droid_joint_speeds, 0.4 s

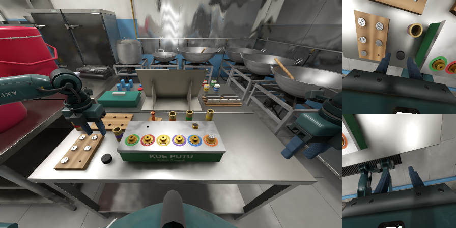R joints 109 86 -86 131 -74 106 -133, 296 -341 195, 0 0 -100, 0 -100 0, 50. L joints 116 63 -115 111 -80 85 -135, 424 301 133, 1 0 -100, 0 -100 0, 45. Torso joints 308. Base. Head 1 38. Camera 116 1 468, 79 1 -62, 1 -100 0

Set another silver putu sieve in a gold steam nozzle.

[0.00, 0.00, 0.00, 0.00, 0.01, 0.01, 0.00, 0.55, -0.12, 0.33, -0.16, -0.20, -0.21, -0.15, -0.50, 0.59, -0.002, 0.000, 0.000, 0.000, 0.00, 0.00]
